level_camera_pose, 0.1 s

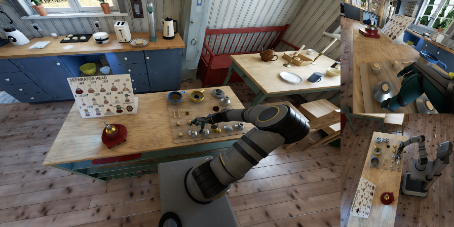R 169 664 391, -31 91 -29, -71 -2 71, 44, tips 13 0 104, 13 78 105, 5 37 62. Base. Head -8 52. Camera 725, 0 79 62, 100 0 0
R542666348469591471429498571044t500500500i500500500m500500500 B500500500 E500500

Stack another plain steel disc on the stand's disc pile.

R540669345469591471430498571044t500499499
